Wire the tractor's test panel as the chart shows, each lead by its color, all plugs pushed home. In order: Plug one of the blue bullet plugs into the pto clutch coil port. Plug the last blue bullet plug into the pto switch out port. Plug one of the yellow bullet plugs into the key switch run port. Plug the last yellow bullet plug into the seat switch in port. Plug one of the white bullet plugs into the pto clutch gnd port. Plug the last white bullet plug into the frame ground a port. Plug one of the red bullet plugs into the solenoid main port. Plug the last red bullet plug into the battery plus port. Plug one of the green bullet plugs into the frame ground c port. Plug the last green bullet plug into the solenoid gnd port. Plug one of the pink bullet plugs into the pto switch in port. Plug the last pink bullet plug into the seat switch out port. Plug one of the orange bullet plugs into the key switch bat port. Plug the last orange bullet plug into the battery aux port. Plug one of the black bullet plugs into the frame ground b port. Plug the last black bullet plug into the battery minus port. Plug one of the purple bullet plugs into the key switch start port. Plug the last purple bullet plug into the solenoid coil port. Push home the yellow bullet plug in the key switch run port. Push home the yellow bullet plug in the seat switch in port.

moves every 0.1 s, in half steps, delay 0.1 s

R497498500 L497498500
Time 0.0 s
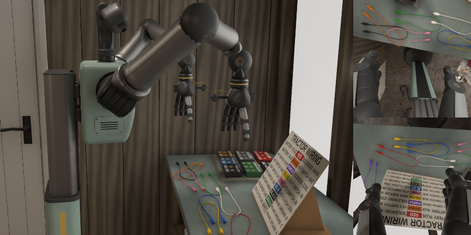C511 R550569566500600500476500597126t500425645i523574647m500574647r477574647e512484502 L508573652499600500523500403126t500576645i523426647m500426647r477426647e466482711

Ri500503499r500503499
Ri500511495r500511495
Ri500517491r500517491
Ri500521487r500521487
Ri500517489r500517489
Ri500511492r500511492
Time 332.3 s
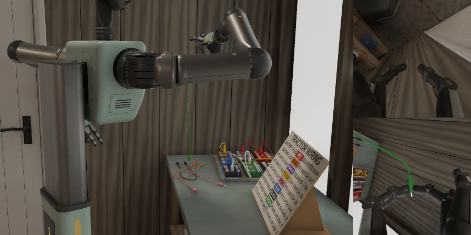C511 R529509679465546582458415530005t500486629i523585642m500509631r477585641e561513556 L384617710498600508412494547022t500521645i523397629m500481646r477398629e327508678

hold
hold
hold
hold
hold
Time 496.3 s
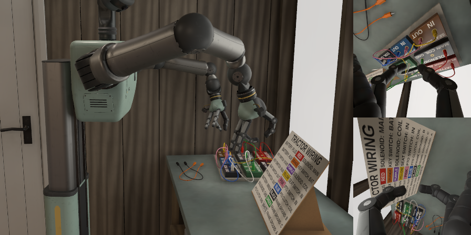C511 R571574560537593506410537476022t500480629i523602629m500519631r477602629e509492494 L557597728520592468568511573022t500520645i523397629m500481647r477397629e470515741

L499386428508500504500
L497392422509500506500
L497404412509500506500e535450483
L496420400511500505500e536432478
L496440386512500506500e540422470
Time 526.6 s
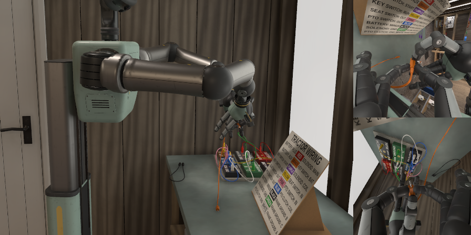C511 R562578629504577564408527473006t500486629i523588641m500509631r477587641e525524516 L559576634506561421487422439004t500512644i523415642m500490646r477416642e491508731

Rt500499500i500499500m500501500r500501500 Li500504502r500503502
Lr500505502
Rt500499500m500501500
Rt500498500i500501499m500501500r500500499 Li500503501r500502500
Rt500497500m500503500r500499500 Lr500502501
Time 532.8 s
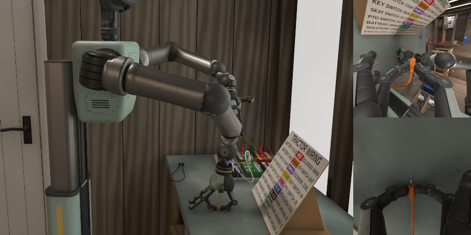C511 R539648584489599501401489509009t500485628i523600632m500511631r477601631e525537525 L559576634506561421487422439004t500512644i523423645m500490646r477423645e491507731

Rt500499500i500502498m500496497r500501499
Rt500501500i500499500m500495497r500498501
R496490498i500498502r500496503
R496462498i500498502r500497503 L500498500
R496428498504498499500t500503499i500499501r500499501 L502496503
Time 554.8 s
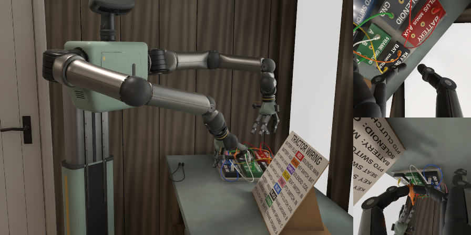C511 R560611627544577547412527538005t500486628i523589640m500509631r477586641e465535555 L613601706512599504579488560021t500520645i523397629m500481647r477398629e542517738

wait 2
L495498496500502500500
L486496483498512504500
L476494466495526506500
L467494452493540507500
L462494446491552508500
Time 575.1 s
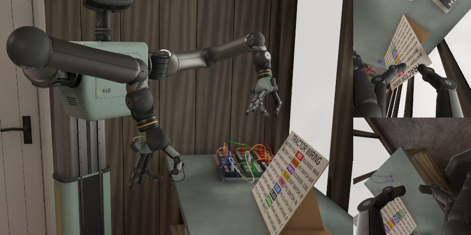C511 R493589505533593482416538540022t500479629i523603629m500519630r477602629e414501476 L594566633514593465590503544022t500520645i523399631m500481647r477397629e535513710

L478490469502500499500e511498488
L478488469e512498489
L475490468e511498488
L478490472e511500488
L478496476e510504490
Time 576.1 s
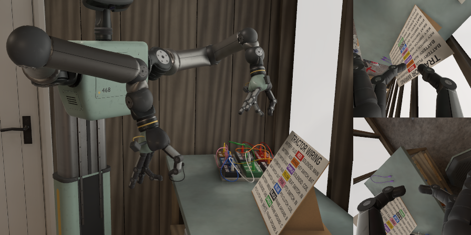C511 R493590505533593482416537540022t500479629i523603629m500519630r477602629e414501476 L584564618515593466589502545022t500520645i523399631m500481647r477397629e539509705

L480496478500500497500
L480496478
L479496473e495440489
L461496444e499408467
L441496412500500497500
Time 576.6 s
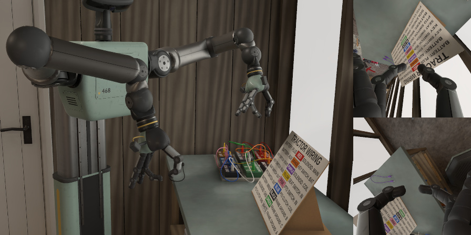C511 R493589505533593482416538540022t500479629i523603629m500519630r477602629e414501476 L580563611516593466589501545022t500520645i523399631m500481647r477397629e538493701

L430498393502500496500
L426498386
L427498388499500498500
L427496392499498498500
L428496394498498497500
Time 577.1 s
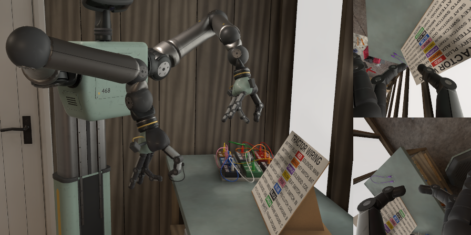C511 R493590504533593482416537540022t500479629i523603629m500519630r477602629e414501476 L560563579519593469589498546022t500520645i523399631m500481647r477397629e542468672

L427498392499500498500e517474374
L427498392499500498500e530512379
L431498397499500498500e531530383
L447498420e521528407
L465496449e513522438
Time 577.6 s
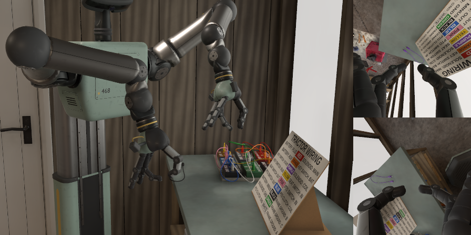C511 R492590504533593482416537540022t500479629i523603629m500519630r477602629e414501476 L543564554521593469589496546022t500520645i523399631m500481647r477397629e547468641

L481496477e507514468
hold
hold
hold
hold
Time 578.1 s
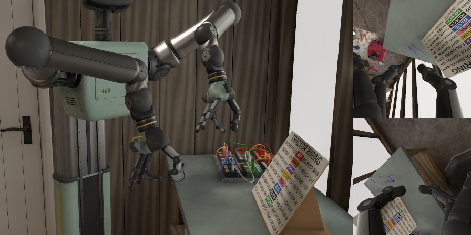C511 R492589505533593482416538540022t500479629i523603629m500519630r477602629e414501476 L540563549521593468589496546022t500520645i523399631m500481647r477397629e548469637

hold
L500500503
L501500504
hold
L500498503
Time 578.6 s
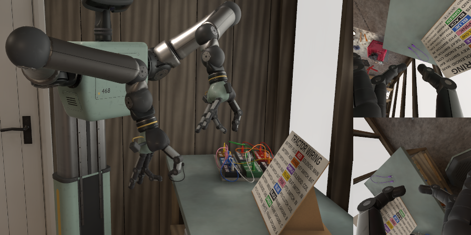C511 R492590504533593482416537540022t500479629i523603629m500519630r477602629e414501476 L541564549521593468589496546022t500520645i523399631m500481647r477397629e548470638

hold
hold
B500500502
L498498501 B500498507
B500497515
B500495523
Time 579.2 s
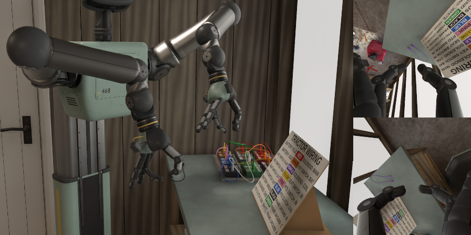C511 R494590505533593482416538538022t500479629i523603629m500519630r477602629e417501475 L541563550521593469588496548022t500520645i523399631m500481647r477397629e547470640

B501494531
B501492539
B501491546
B500489553
B501488560
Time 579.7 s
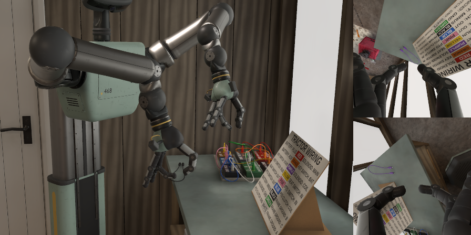C511 R506590513535593487411537526022t500479629i523603629m500519630r477602629e436501472 L547563564525593472580496559022t500520645i523399631m500481647r477397629e539470655

B501487564
B501487569
B501486574
B502485577
B502484580
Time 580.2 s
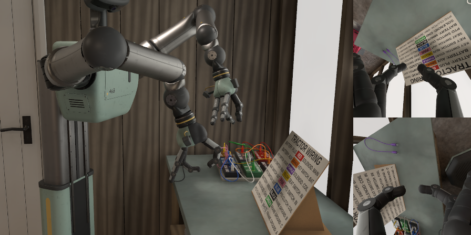C511 R527589534537593498407537500022t500479629i523603629m500519630r477602629e469501474 L551563595532593480560496580022t500520645i523399631m500481647r477397629e519470678

B501484581
B501484583
B502484583
B502483583
B501484581
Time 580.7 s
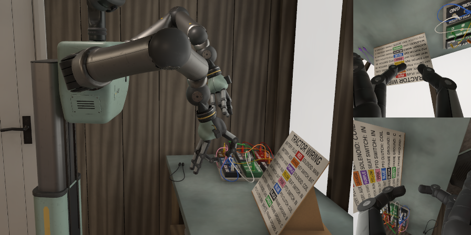C511 R541589559537593508411537474022t500479629i523603629m500519630r477602629e505501487 L547563625536593490535496593022t500520645i523399631m500481647r477397629e490470697

B501484578
B502485575
B502486572
B501487568
B501488562
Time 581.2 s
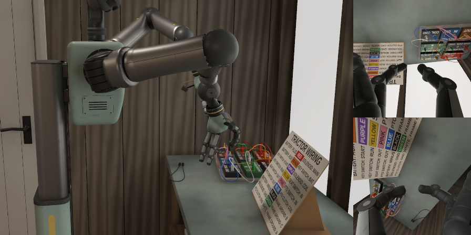C511 R547590588533593518422537450022t500479629i523603629m500519630r477602629e532501508 L534563653538593501507496600022t500520645i523399631m500481647r477397629e460470706

B501489556
B500490551
B500491544
B501493536
B501494528
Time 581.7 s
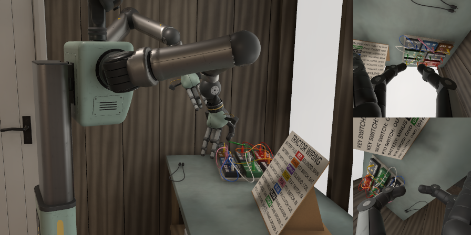C511 R546589608529593524433537435022t500479629i523603629m500519630r477602629e547501526 L521563669537593508488496599022t500520645i523399631m500481647r477397629e440470707

B500496521
B500497513
B500499506
B501501509
B503503521
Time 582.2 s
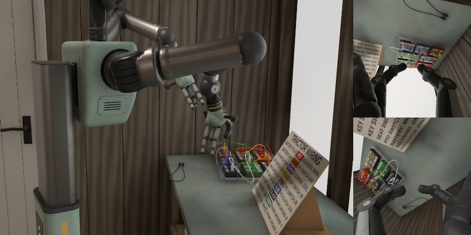C511 R545590614527593526437537432022t500479629i523603629m500519630r477602629e550501532 L517563673536593510482496598022t500520645i523399631m500481647r477397629e434470707

B506504535
B508505548
B510507558
B511508566
B512508572
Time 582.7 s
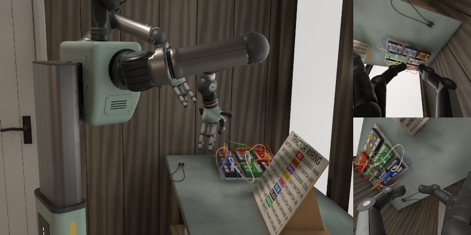C511 R540590639522593530450537422022t500479629i523603629m500519630r477602629e559501562 L502564693534593516466496594022t500520645i523399631m500481647r477397629e412470712

B512508574
B512509573
B511508568
B509507561
B508506551
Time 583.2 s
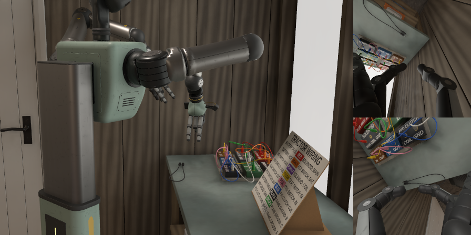C511 R523590676514593535472537412022t500479629i523603629m500519630r477602629e562501605 L472564718529593525442496582022t500520645i523399631m500481647r477397629e381470712

B507504540
B504502526
hold
hold
hold
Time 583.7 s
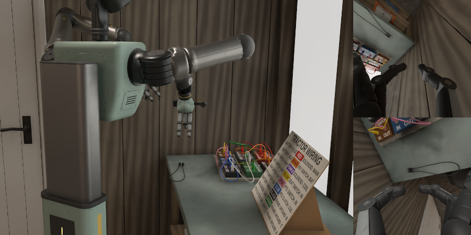C511 R513590689510593536481537409022t500479629i523603629m500519630r477602629e560501619 L458564725526593527434496575022t500520645i523399631m500481647r477397629e371470711

hold
hold
hold
hold
hold
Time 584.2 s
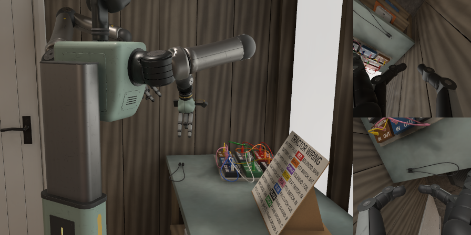C511 R514590689510593536481537409022t500479629i523603629m500519630r477602629e560501619 L459564725526593527434496575022t500520645i523399631m500481647r477397629e371470711

hold
R489506520496498501500t500503500m500497500
R479516546488498501500t500501500m500499500
R469526571480496502500t500503499i500498502m500496498r500498502
R462530585473492504500t500502500i500500499m500498500r500501500
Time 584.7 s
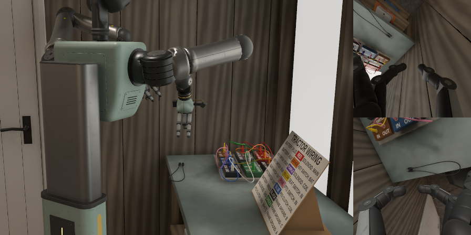C511 R511592695509595531482532407019t500480629i523603629m500518630r477602629e554502630 L459563724526593528434496575022t500520645i523399631m500481647r477397629e371470711

R461540583469490505500t500500501m500499500
R465550573468490503500t500502499i500499501m500497499r500498502e403514602
R474564557469490505500t500502500i500502498m500499500r500499500e401516589
R484578543470490506500t500501500m500499500e403542577
R493592522472492505500t500503499i500501499m500496499r500499500e413566563
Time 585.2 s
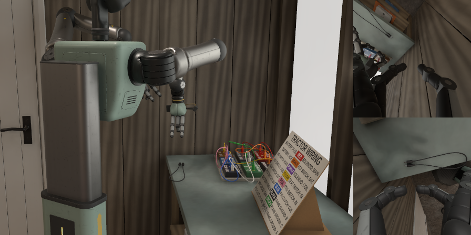C511 R502607714502600501490501400014t500482628i523600632m500515629r477600631e530508655 L459564725526593528434496575022t500520645i523399631m500481647r477397629e371470711

R500594507476494504500t500499500i500503497m500501501r500503497
R503578500488496504500t500502500i500503498m500498500r500504497
R503552498497498502500t500501501i500504496m500501501r500506495
R502524496m500501501r500504496
R499506496502500499500i500502498r500502498
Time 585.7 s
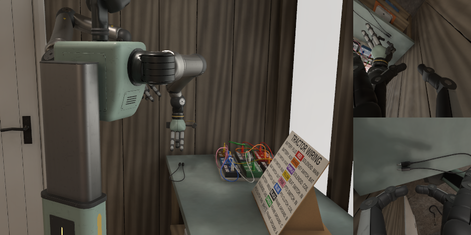C511 R501627716499599486495486401012t500484629i523601630m500513630r477601630e518522662 L459564725526593527434496575022t500520645i523399631m500481647r477397629e371469711

hold
R500498497
hold
hold
R506510498t500503500m500497500
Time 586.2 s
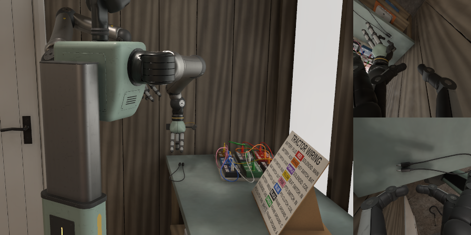C511 R501627716499599486495486401012t500484629i523603629m500514631r477602629e518522662 L459564725526593527434496575022t500520645i523399631m500481647r477397629e371470711

R513526501500502500500t500502499i500499501m500497499r500499501
R518540502t500501500i500500501m500499500r500501500
R519550503500504500500m500499500
R519556503t500502499i500498502m500496498r500498501
R514554502t500499500i500499500m500499500r500499500
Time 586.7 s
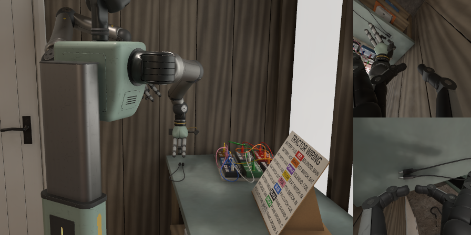C511 R505637718499599486493486401009t500486629i523602629m500512630r477602629e513531663 L459563725526593527434496575022t500520645i523399631m500481647r477397629e371470711

R509542499t500502499m500497499
R503528498t500501500m500501501r500504497
R505514497m500499500
R508506494t500500501i500502498m500501501
R514506492t500499502
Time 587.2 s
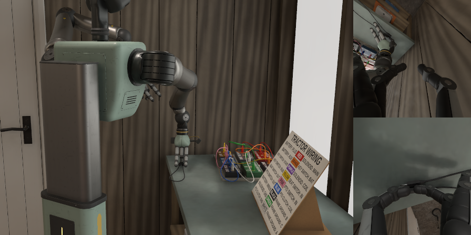C511 R507646719499599486493486401004t500488627i523598633m500510630r477601630e509537663 L459563725526593528434496575022t500520645i523399631m500481647r477397629e371469711

R520508491i500502498
R525508490t500498503
R529508489t500497504i500503498
R534508489m500502502
R530504491i500504497m500501501
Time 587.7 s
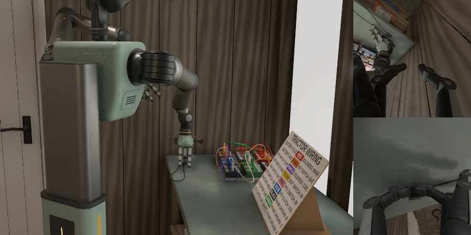C511 R514647718499599486493486401006t500487629i523598633m500511631r477603629e511538662 L459564725526593527434496575022t500520645i523399631m500481647r477397629e371470711

R527496493t500499500i500505496
R521492492t500500499
R508474494
R495452496
R497430495
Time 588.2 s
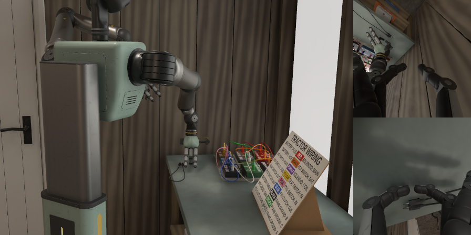C511 R518642718499599486492486401006t500487629i523602629m500511631r477603629e515534662 L459563725526593527434496575022t500520645i523399631m500481647r477397629e371469711

R504416495
R505428494
R505452494
R504478495
R502492496
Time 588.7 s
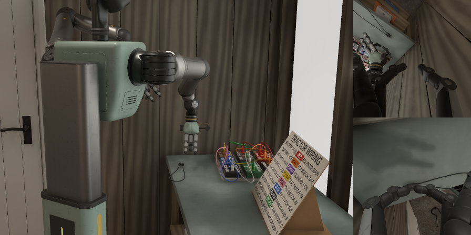C511 R519627717499599487493486401006t500487629i523603629m500511631r477603629e522522660 L459563725526593528434496575022t500520645i523399631m500481647r477397629e371470711

hold
hold
hold
hold
R498498494
R497498495
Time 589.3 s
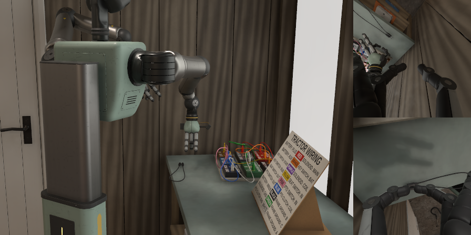C511 R518627717499599486493486401006t500487629i523603629m500511631r477603629e522522660 L459563725526593527434496575022t500520645i523399631m500481647r477397629e371469711

hold
hold
hold
R499500491500516497500t500497500m500503500
R497502485504534495500t500493500m500507500
R495502482505552494500t500490500m500510499
